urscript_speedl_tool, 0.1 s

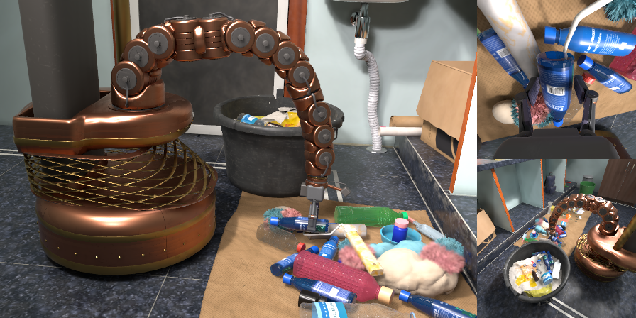R 254 732 1340, -3 99 -13, -24 -14 -96, 63. Camera 808, 1 36 93, 100 -2 0

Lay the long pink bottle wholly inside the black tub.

speedl(in_tool([0.000, 0.001, 0.003, 0.00, 0.00, 0.00]), a=5)
rq_move(129)
